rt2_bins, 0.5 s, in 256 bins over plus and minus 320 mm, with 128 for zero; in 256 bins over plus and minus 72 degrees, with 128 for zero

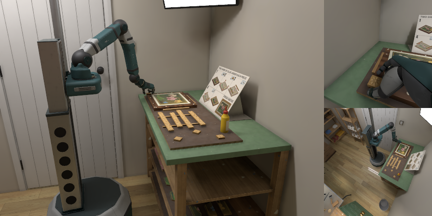R 526 333 48, 8 61 -79, 99 -12 0, 31, tips 15 15 125, 15 79 125, 7 44 73. Base. Camera 77 -1502 562, 27 91 -32, 96 -30 -1

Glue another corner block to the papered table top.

0 142 99 138 131 127 112 173 128 128 128 128 128 128 128 128 128 128 128 128
